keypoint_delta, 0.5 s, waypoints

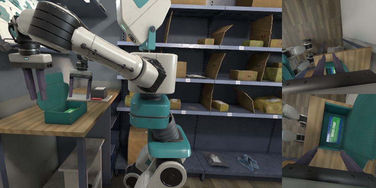R -386 241 958, -8 98 -17, -100 -7 3, 99. L -400 159 594, 1 99 12, -100 0 4, 30. Base. Camera 339, 1 21 98, 100 -4 0

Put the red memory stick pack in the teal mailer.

R516531692518495501509508495 L500500500500500500500500500 B500500500
